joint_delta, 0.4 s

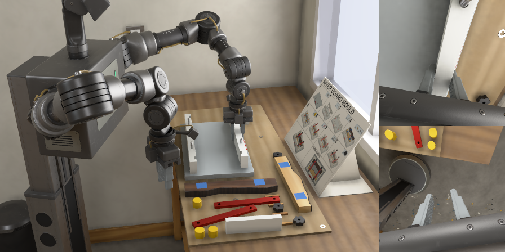R joints 131 44 -117 134 -72 22 -44, 397 -289 1135, 0 0 -100, 65 -76 0, 34. L joints 101 43 -123 103 -64 3 73, 507 345 944, 0 0 -100, 96 26 0, 25. Torso joints 805. Base. Camera 751 -1427 1904, -21 87 -45, 97 22 -4

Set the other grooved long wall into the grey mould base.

R496500499502502494501500 L486496496492510493494475 T503 B500500500
